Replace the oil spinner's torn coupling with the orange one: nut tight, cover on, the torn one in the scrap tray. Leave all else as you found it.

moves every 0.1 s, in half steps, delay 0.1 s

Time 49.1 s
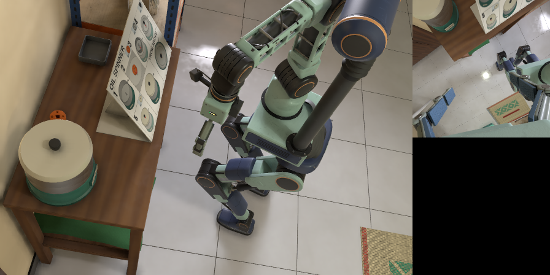C558 R544750402500600500543501590138e605687465

hold
R500496500
R500484500e500484500
R500468500e500466500
R500454500e500458500
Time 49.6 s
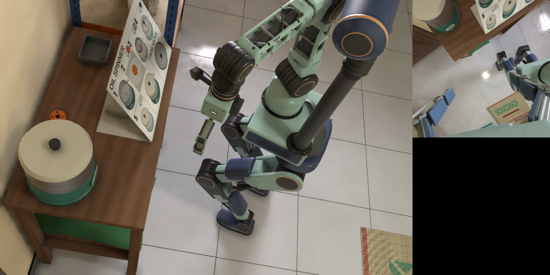C558 R544747402500600500543500590138e605686465

R500450500e500460500
R500456500e500460500
R500460500e500460500
R500460500e500460500
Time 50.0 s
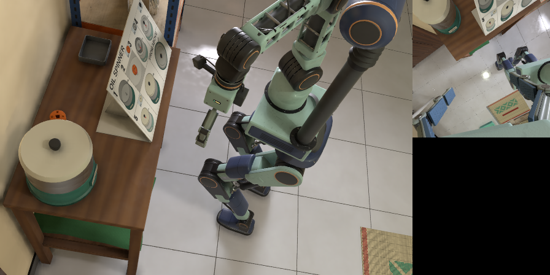C558 R544737402500600500543501590138e605677465

R500460500e500460500
R500460500e500460500
R500464500e500460500
R500470500e500460500
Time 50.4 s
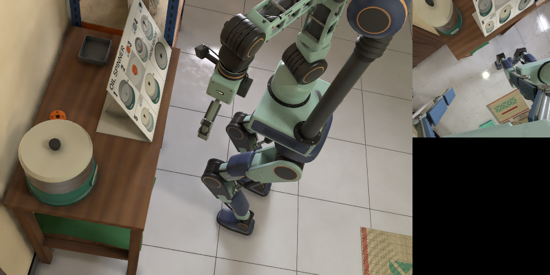C558 R544728402500600500543501590138e605668465

R500484500e501472502
hold
hold
hold
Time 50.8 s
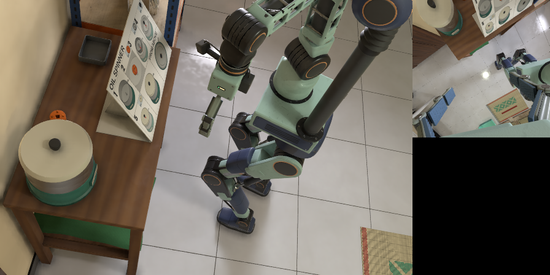C558 R544725402500600500543500590138e605662465

hold
hold
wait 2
Re494500505
hold
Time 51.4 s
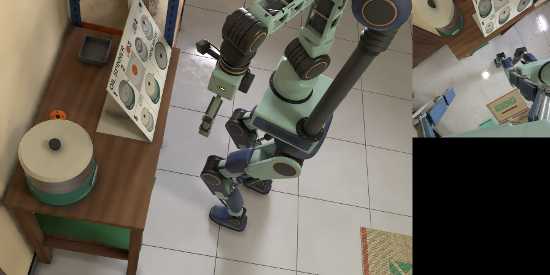C558 R544725402500600500543501590138e605662465

hold
hold
hold
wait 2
B502505502
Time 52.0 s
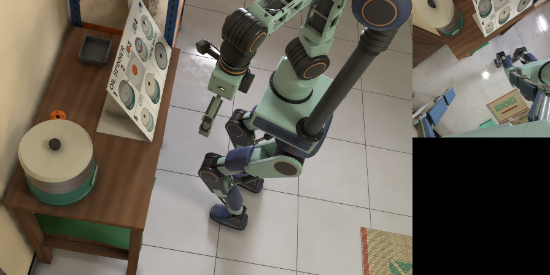C558 R544725402500600500543500590138e604662466

B505512504
B507519507
B509524509
B511528511
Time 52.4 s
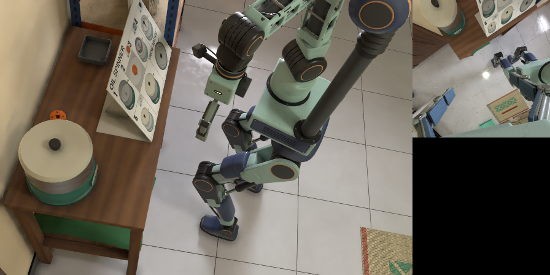C558 R541725398500600499542501591138e601662462

B513531512
B513533513
B513533513
B512531512
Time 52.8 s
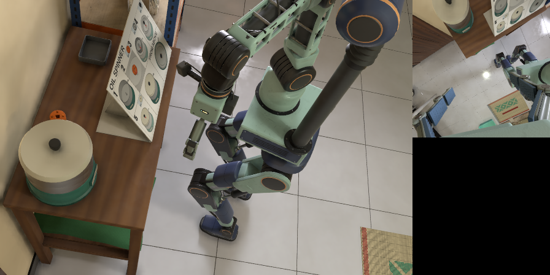C558 R534725385500600500539500592138e591662451

B511528511
B509523509
B507517507
B504510504
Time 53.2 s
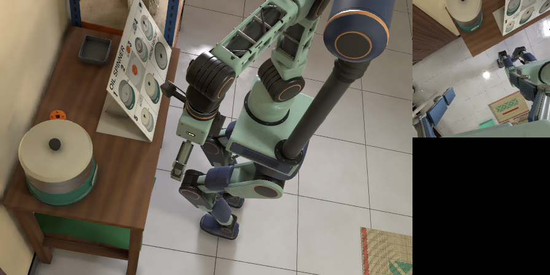C558 R527725372500600500535500594138e582662441

hold
hold
hold
hold
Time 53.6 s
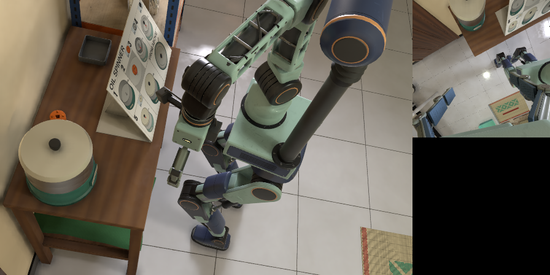C558 R526725370500600500535500594138e580662438

hold
R474512510
R446526520500500500491
R421538527500496500500
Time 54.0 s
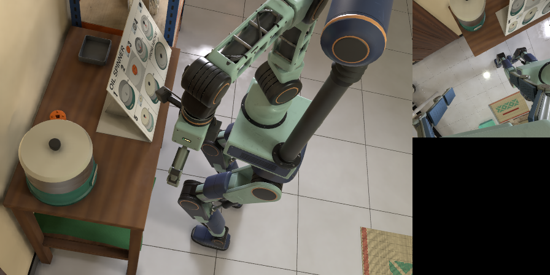C558 R524726370499600500535501594138e579662438

R413542530500492500481
R409546531500492500500
R407548532500492500485
R407550532500490500500
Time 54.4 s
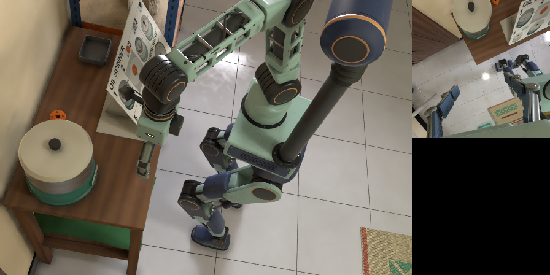C558 R505735377500600500530500595118e569665437

R409552531501488502481
R410552533501488502500
R410550533499490503480
R411552535499490503500
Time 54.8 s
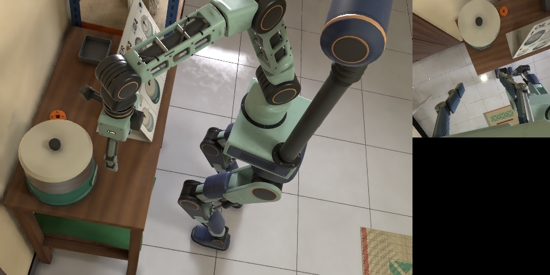C558 R485746384501600500522500598094e555671435

R413552536501488502481
R414554538501488502500
R415554540501490502483
R418556543498490501500
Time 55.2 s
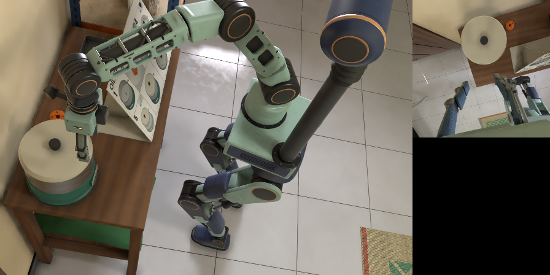C558 R465758392501600500513500599069e540680435

R422558544498490501487
R430558541501492502500
R443556536501492502496
R462550525
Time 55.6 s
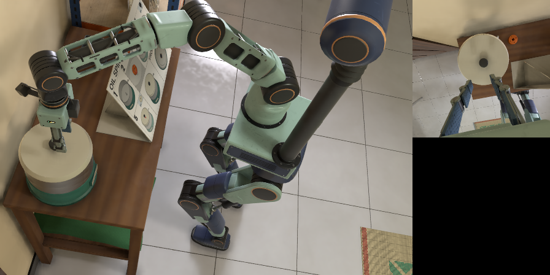C558 R448771401501600500506500600051e527692436

R480538514501498502500
R491520505
hold
hold
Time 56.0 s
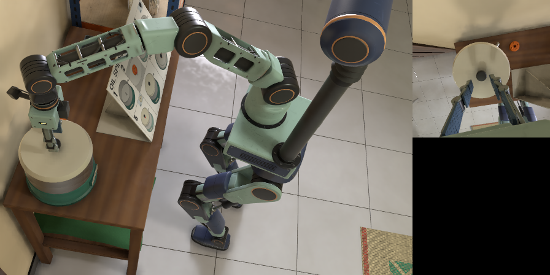C558 R442779405501600500504500600048e522698437

hold
R496520501500500500496
R492540503
R494548502
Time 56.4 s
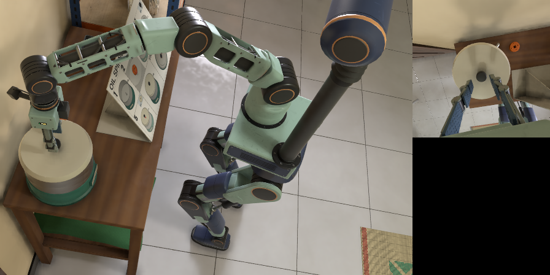C558 R442781405500600500504500600048e522698437

R497538499
R499520498499500503500
R500508500
hold
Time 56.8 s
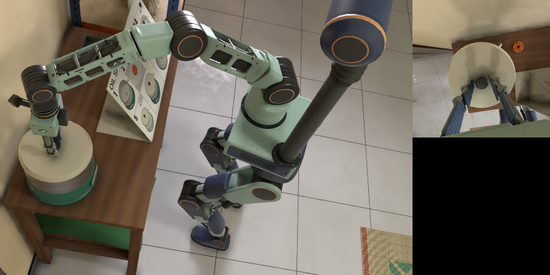C558 R441789405500600500504500600044e520701437

R500500500500500500460
R500500500500500500460
R500498500500500500460
R500498500500500500466
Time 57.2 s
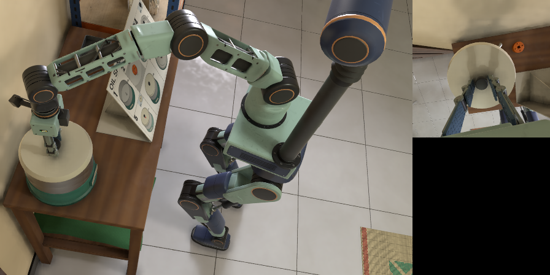C558 R441789405500600500504500600034e520700437

hold
hold
hold
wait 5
R501484502
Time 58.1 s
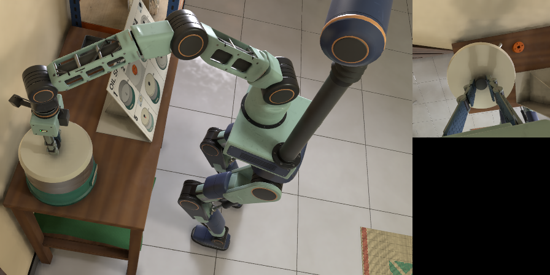C558 R441789405500600500504500600030e520700437

R505470502
R530458506500498500500
R560454512
R584462514500498500500
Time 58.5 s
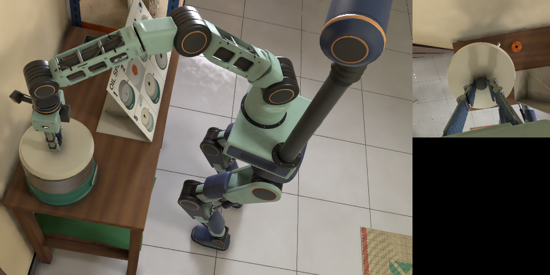C558 R443784406500600500503500600030e523696438

R600478512499496498500
R604492511501496497500
R605498508501496497500
R605504506501494497500
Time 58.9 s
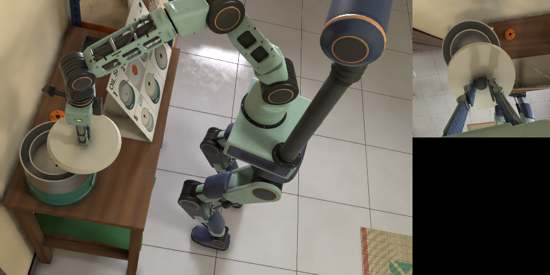C558 R464778409499600500501500600030e540679443

R605510506
R602520505499496498500
R594534506499494498500
R567560507
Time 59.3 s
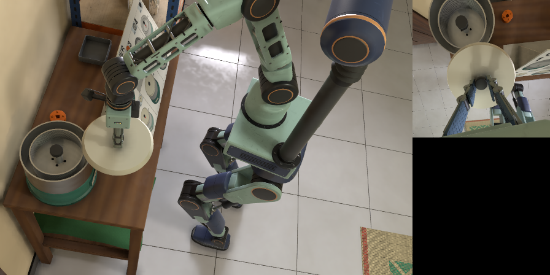C558 R487781410499600500497500600030e556669445

R538584505500496496500
R518598502500494496500
R506602500500494500500
R502600499e435538492
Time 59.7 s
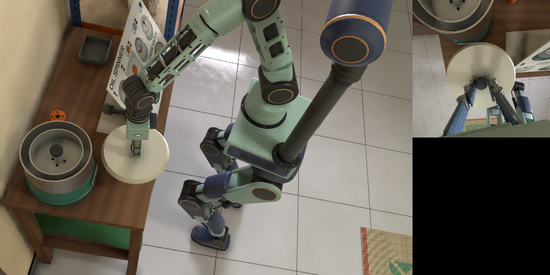C558 R497799412501600500493500600030e553670444

R500598500498498501500
R500584500500496500500
R500568500
R500546500
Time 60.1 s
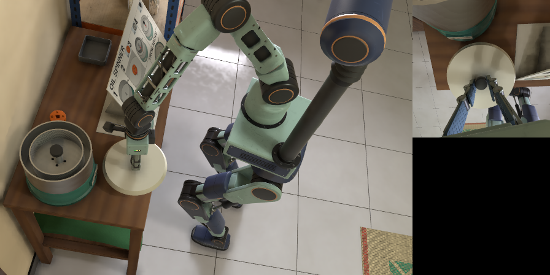C558 R497820411501600500490500600030e539680441

R500530500
R501520502
R500516500
R500508500
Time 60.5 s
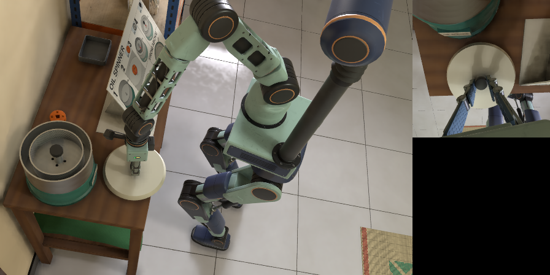C558 R497829411500600500490500600030e534684438

R500502500
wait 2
R500500500
R500504500
R500508500
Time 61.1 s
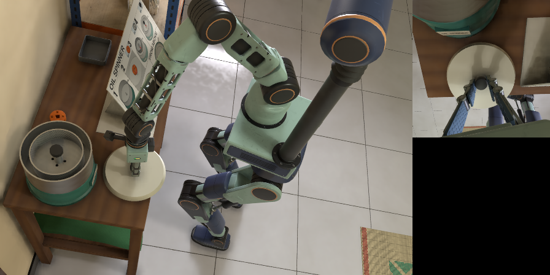C558 R497830411500600500490500600030e533685438

R500500500
hold
hold
hold
hold
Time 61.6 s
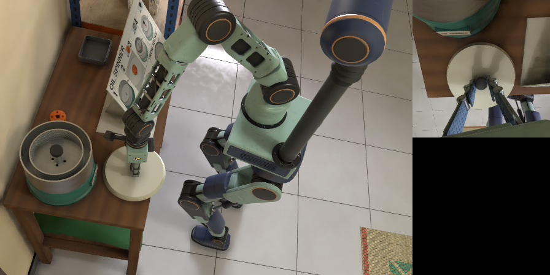C558 R497830411500600500490500600030e533685438

hold
R500500500500500500514
R503500501
hold
R500500500
hold
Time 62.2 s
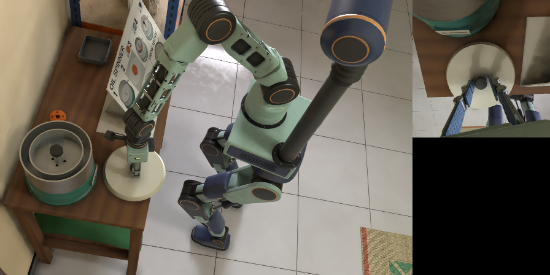C558 R497830412500600500490500600045e533685438

R500488500
R500472500
R500450500500510500500
R500430500500524500503
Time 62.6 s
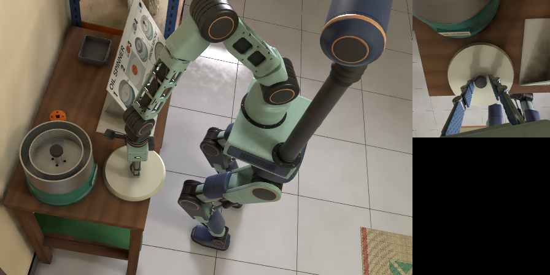C558 R497827412500600500490500600044e535683439

R492414501500546500503
R481408501500568500500
R465412498500580500500
R451420495499584498500
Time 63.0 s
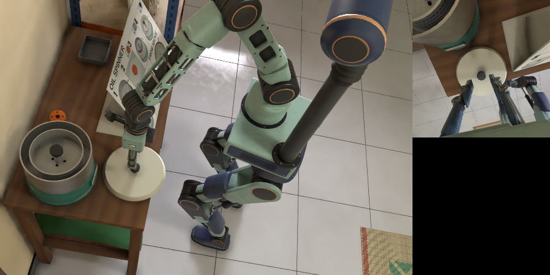C558 R495809412499600500524500597047e547674440

R440432494499584498500
R432440495502584499504
R428454495502584499500
R423464492500584500500
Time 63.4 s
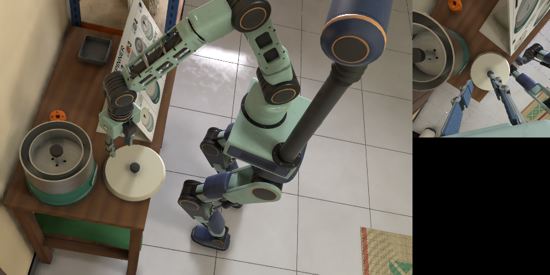C558 R483793411500600500577500563052e550673438

R418476492501584502500
R414484491501584502503
R411494490501584502500
R407500490501584502500
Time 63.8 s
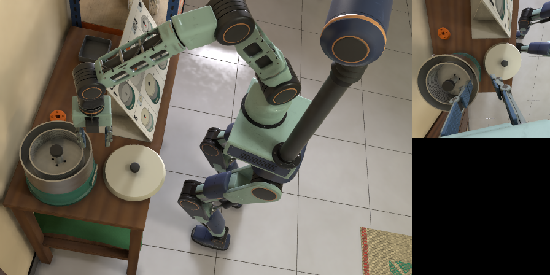C558 R465787409500600500600500504054e541680432

R408512487501580502500
R410524486501574502500
R435538490501556502500
R464548496501536502500
